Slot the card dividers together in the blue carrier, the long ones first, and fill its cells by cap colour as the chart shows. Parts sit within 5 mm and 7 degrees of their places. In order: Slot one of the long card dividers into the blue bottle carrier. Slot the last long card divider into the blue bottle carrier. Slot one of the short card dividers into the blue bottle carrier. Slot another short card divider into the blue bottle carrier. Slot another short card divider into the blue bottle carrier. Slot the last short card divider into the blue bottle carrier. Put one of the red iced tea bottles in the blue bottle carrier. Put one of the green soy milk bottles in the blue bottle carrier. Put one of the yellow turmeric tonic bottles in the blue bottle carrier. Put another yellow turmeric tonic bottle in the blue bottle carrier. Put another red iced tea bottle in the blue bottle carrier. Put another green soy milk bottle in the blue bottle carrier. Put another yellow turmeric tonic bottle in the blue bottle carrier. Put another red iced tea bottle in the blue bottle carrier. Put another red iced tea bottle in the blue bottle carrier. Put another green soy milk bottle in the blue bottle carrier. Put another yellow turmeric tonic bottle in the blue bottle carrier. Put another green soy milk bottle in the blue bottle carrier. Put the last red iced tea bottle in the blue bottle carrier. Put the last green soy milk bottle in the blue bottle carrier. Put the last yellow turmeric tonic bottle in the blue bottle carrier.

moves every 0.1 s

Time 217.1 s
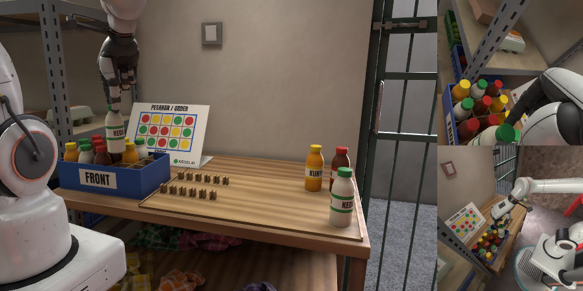C514 R425527475500600500455500589011t522543676i523589678m510563589r485561579l469559572e414443351

hold
R502499499
R502499500
hold
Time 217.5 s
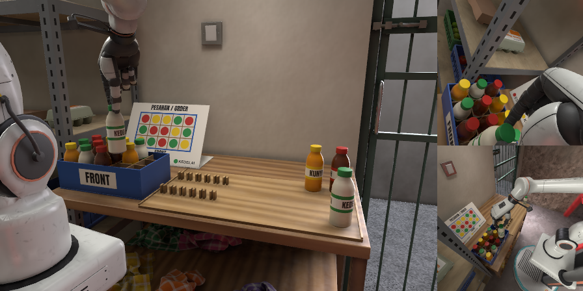C514 R425527475500600500455500589011t522543676i523589678m510563589r485561579l469559572e414443351

hold
hold
R501506499t503521494
R502513500
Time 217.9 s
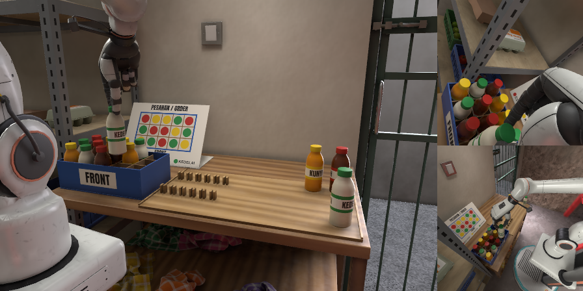C514 R425528475500600500455500589011t522543676i523589678m510563589r485561579l469559572e414443351

R502520500
R501525500
R500527500
R500528499
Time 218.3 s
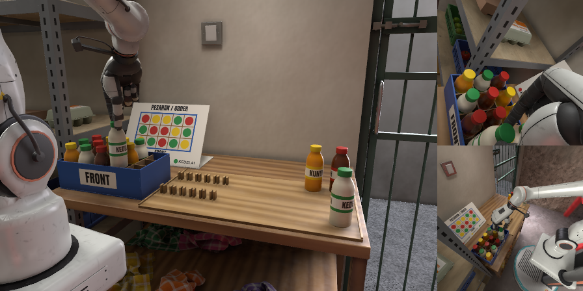C514 R425541476500600500455500589012t522543676i523589678m510563589r485561579l469559572e415443355

R500530499
R501533499
R501530499
R500526499
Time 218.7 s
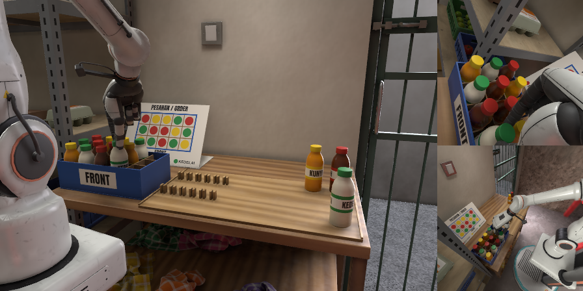C514 R425555476500600499455501589012t522543676i523589678m510563589r485561579l469559572e417442361

R500517499
R500510499501500500500
R501504499
hold
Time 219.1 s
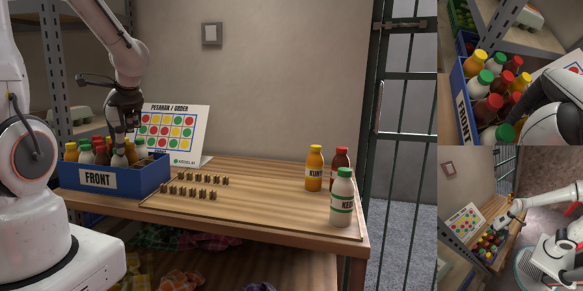C514 R425559476500600500455500589011t522543676i523589678m510563589r485561579l469559572e418442363

hold
R500500499
Rt502516495i501484495
Rt501505499i501495499
Rt500499500i500501500
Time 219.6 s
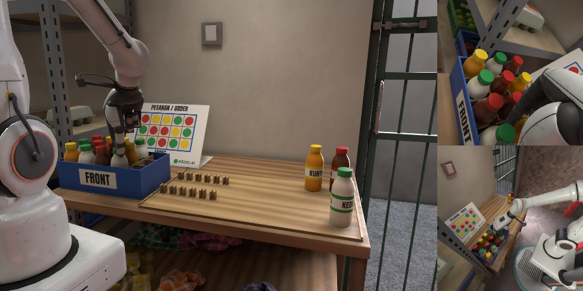C514 R425559476500600500455500589013t522543676i522590678m510563589r485561579l469559572e418442363

R500499499t500499500i501501500
R500497499t500498500i500501500
R501490500t500498500i500502500
R505482500500501500500t500494500i500505500m500499502r500499502l500499502
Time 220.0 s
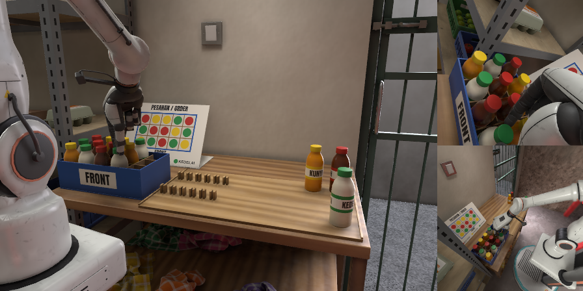C514 R425556476500600500455500589017t522540676i522593678m510563589r485561579l469559572e417442362

R522481499500504500500t500490500i500510500m499499508
R540485498500507500500t499492500i499508500m499499508r500497508l501497507
R551492498500509500500m499500509r500498505l501498504
R555497498500510500500m500500508r501496506l501498507
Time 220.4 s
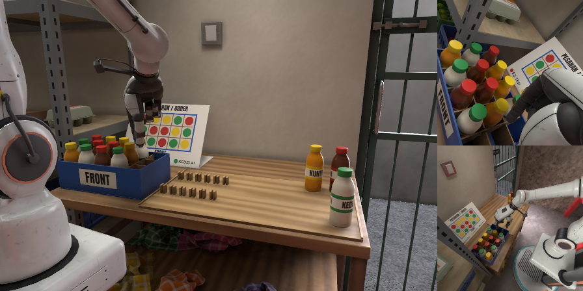C514 R443551475500600501465499594029t521532676i521602678m509562600r486558586l469556578e417442361

R556500497499511500500m500500507r501497505l501499506
R556500498499511499500m500500503l501499506
R556500498499511499500m500500502r500500503l501500503
R556500497500510499500
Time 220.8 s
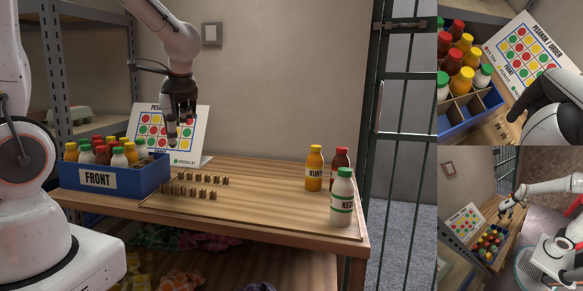C514 R467551474499600500481499598029t521531676i521602678m509562605r486555591l470555584e421442368

R557500497500510499500r499501502
R556500498500511498500
R556500498500511498500r500501502
R556499498500510498500r500501501
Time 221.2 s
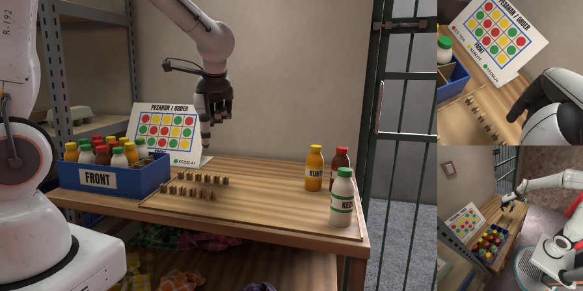C514 R492551473499600501497499600029t521531676i521602678m509562605r486556593l470556585e429443374

R556500498499510499500
R555500498499511499500
R556500498500511498500
R556499498501511498500
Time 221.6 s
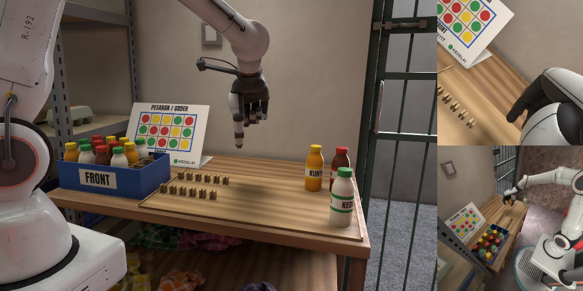C514 R517551472499600500513500599029t521531676i521602678m509562605r486557594l470556585e440447381

R555499497500511499500
R555499497500510499500
R556499498500510498500
R556499498500511498500
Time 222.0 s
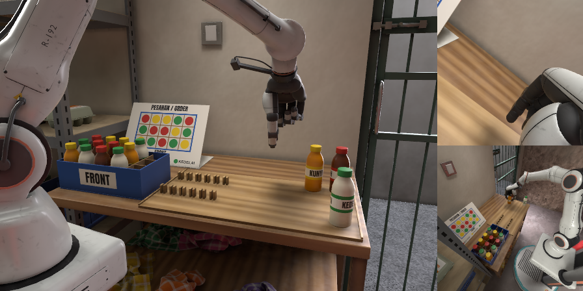C514 R541551470499600499528501596029t521531676i521602678m509562605r486557594l470556585e452452386

R556499498500511498500
R555499498500511498500
R555499498501511498500
R555499499501510498500
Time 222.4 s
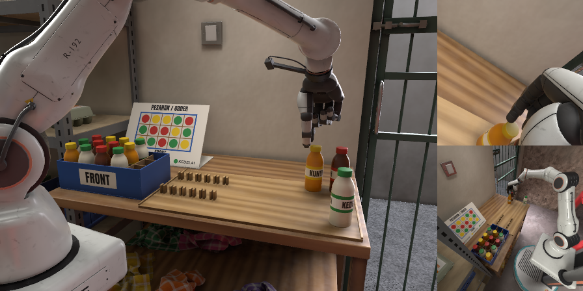C514 R562551469499600499541501591029t521531676i521602678m509562605r486557594l470556585e465461390

R554499499500510499500
R551499499500510498500
R539499499501508498500
R524499500501505498500
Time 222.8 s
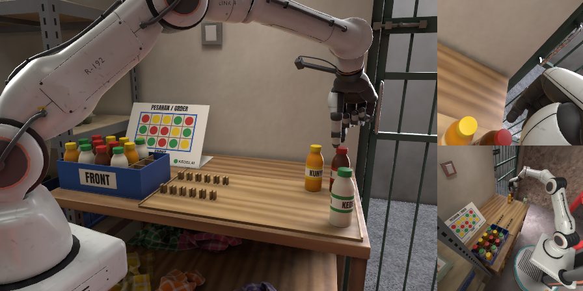C514 R584551469498600499553501585029t521531676i521602678m509562605r486557594l470556585e478473393

R511499500
hold
hold
hold
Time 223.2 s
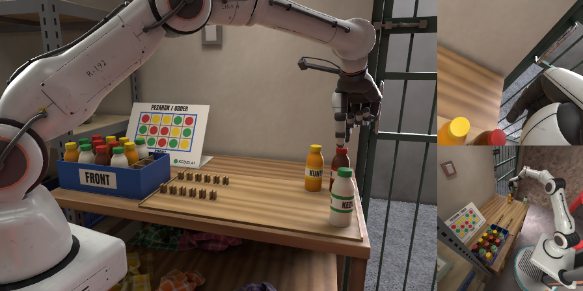C514 R587551469500600500555500583029t521531676i521602678m509562605r486557594l470556585e480475394

hold
R499499500
R499503500t500504500i500494500
R499510500
R498515500i500494500
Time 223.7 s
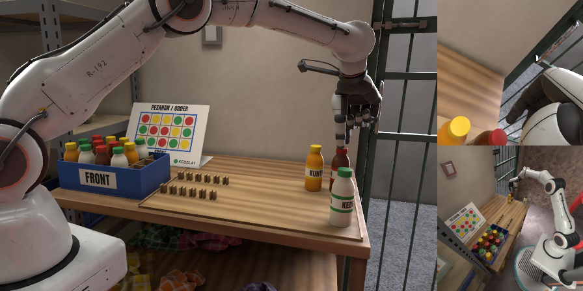C514 R587553469500600500555500584024t521534676i522598678m509562605r486557594l470556585e480475394

R498515499t500503501i500494500
R499510499t500503501i500494500
R499504499t500504500i500494500
Rt500506500i500494500
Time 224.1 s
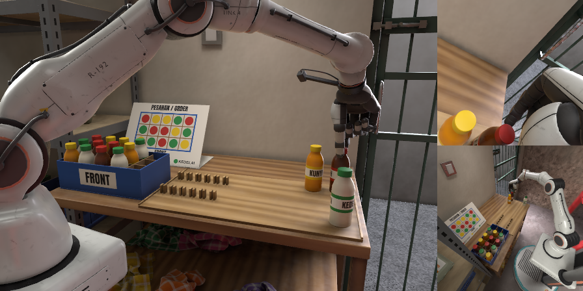C514 R587558469500600500555500584018t522538677i522592678m509562605r486557594l470556585e480476394

Rt500506500i500494500
Rt500505500i500498500
R499499500t500508498i501491497m500500499r500501499l500500499
R499498500t501516495i502483494m500500496r500500496l500500496
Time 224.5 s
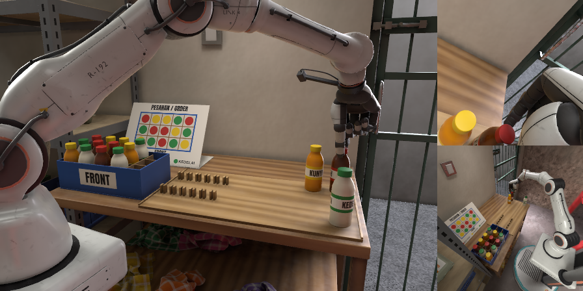C514 R587558469500600500555500584013t521541677i522589679m509562605r486557593l470556584e480476394

R499491500t502523493i504476492m500499495r500500496l501500496
R498480500m500500495r500500496l501501496
R496464500t503523493m500500495r500500496l501501496
R494451500500499500500m500500496r500500496
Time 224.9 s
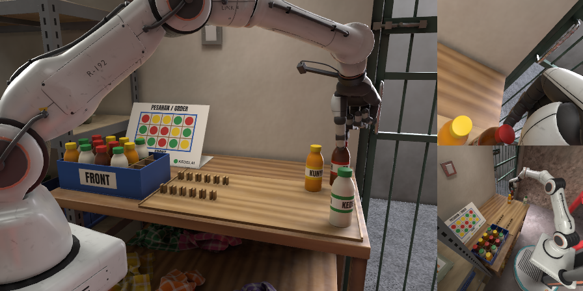C514 R586553469500600500555500584012t521541677i523587678m509562600r486557589l470556580e479474394

R493445500m500500496r500501496l500501497
R492445501500498500500i503477492m500500496r500501496l500501497
R486447503500497500500
R478453504499495501500m500500496r499501496l500501497
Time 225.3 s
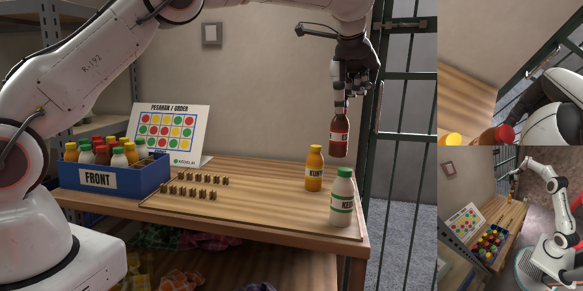C514 R583528470501600500553499585011t521542677i522587678m509562594r486558583l470558575e476471393

R464467507499492501500
R452485509500490500500m500501497r499502498l500501498
R445497510500489500500
R445500510500488501500m500502498r500502499
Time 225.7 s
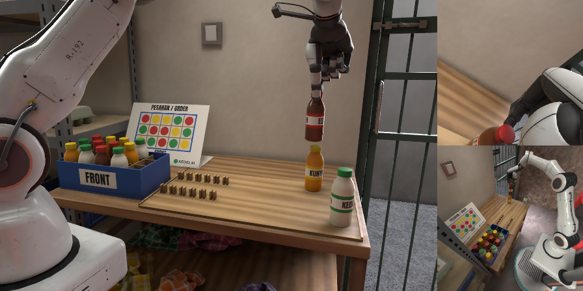C514 R564519473501600500541500591012t521542677i522587678m509563590r486559580l469559573e465460390

R446502510500488501500
R445503510500488501500
R445502510500488501500
R446502510500489501500
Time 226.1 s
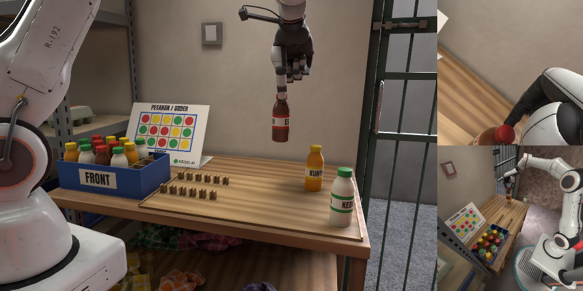C514 R541521478502600500524500597013t521542677i522587678m509564589r486560580l469559573e451452387

R446502511500488501500
R446502511499488502500
R446502510499488502500
R445502510500488501500
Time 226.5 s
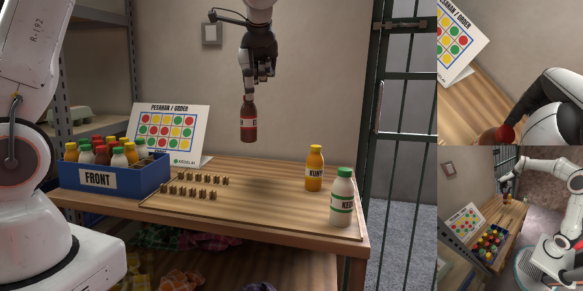C514 R521522483501600500508500600013t521542677i522587678m509564589r486560580l469559573e441448384

R446502510500488501500
R446502510500489501500
R446503510500489502500
R447502510500488502500
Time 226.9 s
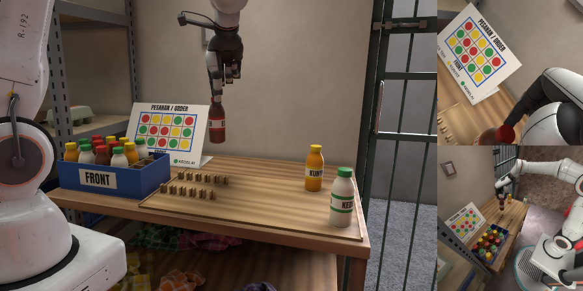C514 R497524488502600500491500600013t521542677i522587678m509564589r486560580l469559573e433445380

R447502510500488501500
R447502510500488501500
R446501510500488501500
R447502510500489501500
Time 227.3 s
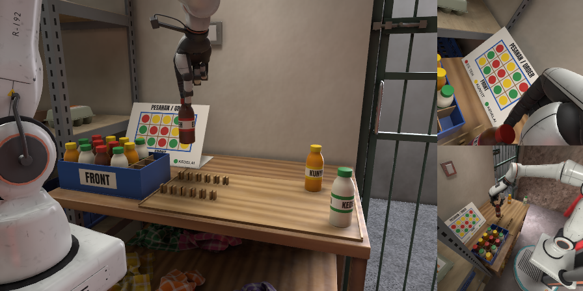C514 R474525492502600499473501596012t521542677i522587678m509564589r486560580l469559573e428444378

R448502510500489502500
R452502509501489502500
R464503507501492501500
R477502504500495501500
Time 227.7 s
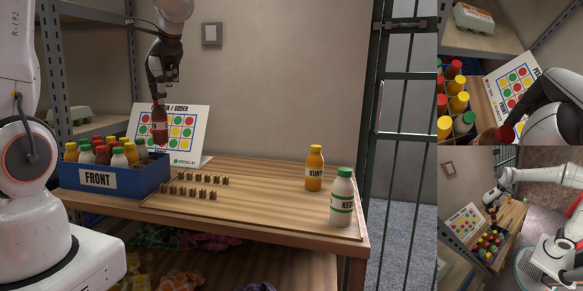C514 R451527497501600500457501590012t521542677i522587678m509564589r486560580l469559573e425444378

R490500502
R498499500
R501499499
hold
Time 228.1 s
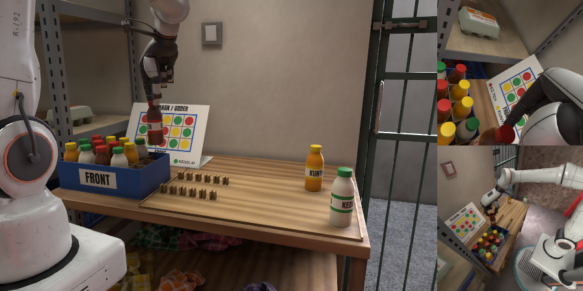C514 R448527498501600499455501589012t521542677i522587678m509564589r486560580l469559573e425444379

R500500499
R500505499501500501500
R500512499
R501520499
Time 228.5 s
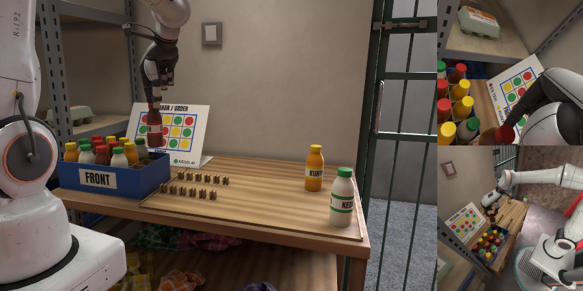C514 R448530498500600500455500589012t521542677i522587678m509564589r486560580l469559573e425444379

R500525499
R500527499
R500527499
R500530499
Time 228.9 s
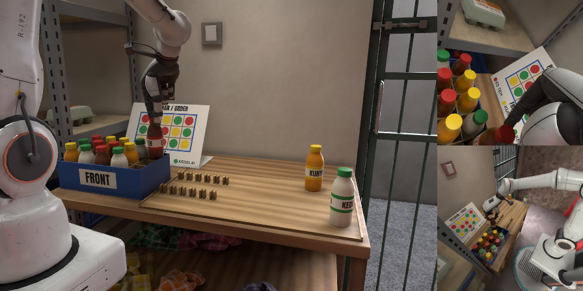C514 R448543498499600500455500589012t521542677i522587678m509564589r486560580l469559573e426444382

R501531499
R500530499
R500525499
R500517498t504523493i503478492r500501499
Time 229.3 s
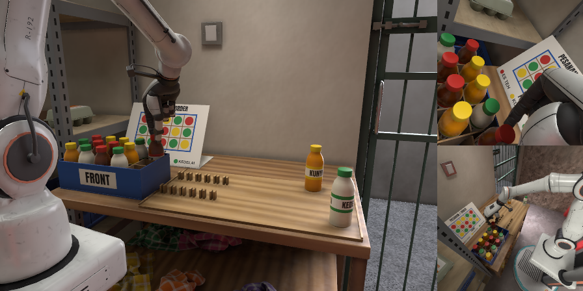C514 R448556498499600500455500589012t521542677i522587678m509564589r486560580l469559573e429446387

R500509499
R500503499
hold
hold
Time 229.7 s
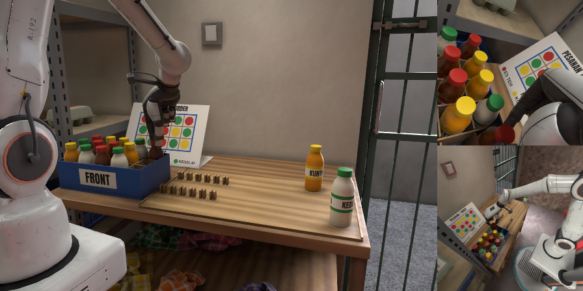C514 R448559498500600500455500589012t522542677i522587678m509564589r486561579l469559572e429446388

hold
hold
hold
R499498498
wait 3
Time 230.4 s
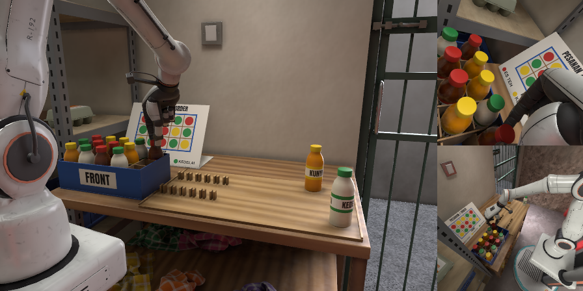C514 R448559498500600500455500589012t522542677i522587678m509564589r486561579l469559572e429446388

Rt501512497i502489497
Rt499500500i500499500
R500497499t500499500i500501500
R500495499t500499500i500501500
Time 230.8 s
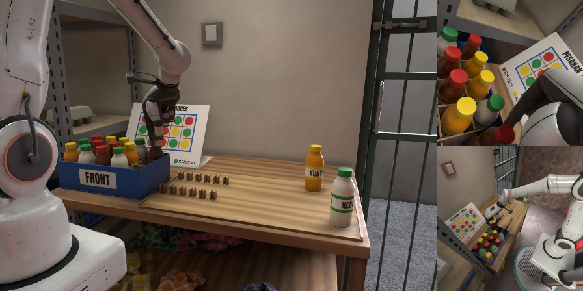C514 R448559498500600500455500589016t522540677i522589679m509564589r486561579l469559572e429446388

R500489499t501499500i500501500
R503482497t501498500i500502500
R516478490t500492499i499510499m500497504r500500504l501498504
R530479481t499490499i499512499m500499505r500499506l500498504
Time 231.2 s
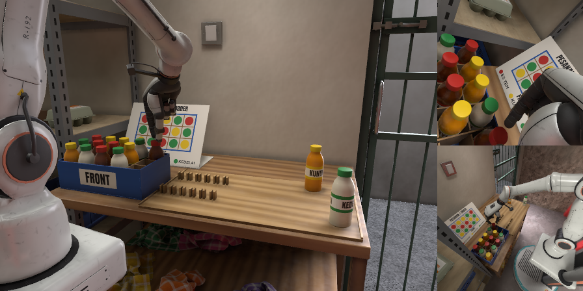C514 R451552497500600501455500589020t522537677i522593678m509563590r486561580l469558573e428445385

R540486474t499494500m499499511r500495507l501497505
R545495471i500504500r500497507l501499506
R547501470m500500504r499501505l501499505
R547501471m500500503r500501505l501500505
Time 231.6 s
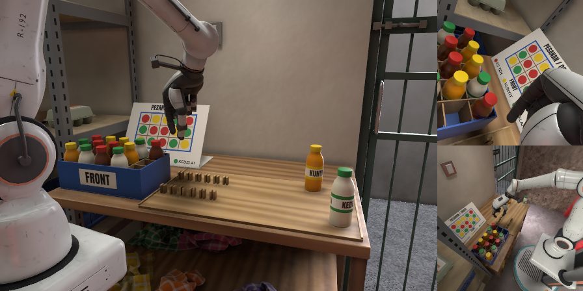C514 R469549485499600501455498589031t521530677i521602678m509562600r486558590l470556581e431445381

R546501470m500500503r500500503
R547502470l500500502
R548502470m500500503r500499502l500500501
R547501470m500500503l500500501
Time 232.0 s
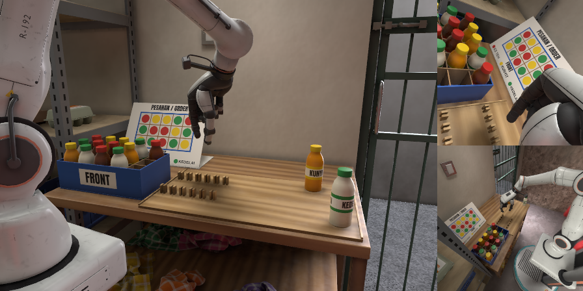C514 R487549474499600501455498589030t521530677i521603678m509562603r486558593l470556584e437446381

R547501470
R547501470
R546502471
R547502470
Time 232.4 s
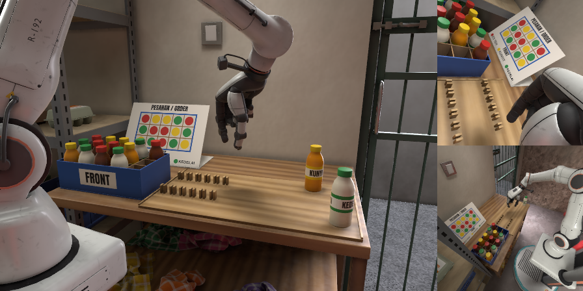C514 R510549460499600501455499589030t521530677i521603678m509562605r486557594l470556584e447449381

R547501470
R546501470
R546501471
R546501471
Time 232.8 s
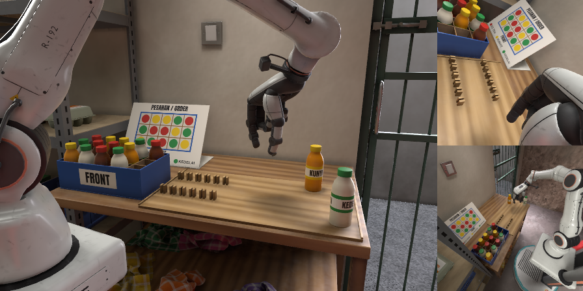C514 R530550446499600501455499589030t521531677i521603678m509562605r486557594l470556584e459454381

R545501471
R546501471499500499500
R546501471
R545501471
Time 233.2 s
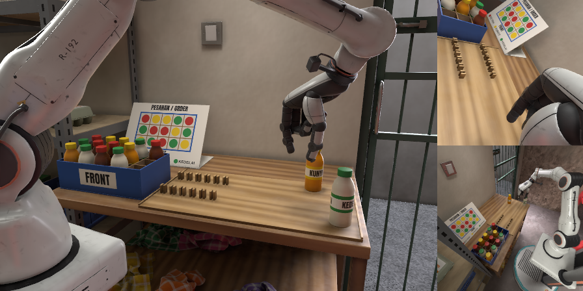C514 R550550434499600501455499589030t521531677i521603678m509562605r486557594l470556584e473463379

R544501472
R542500474
R532500480
R520500487
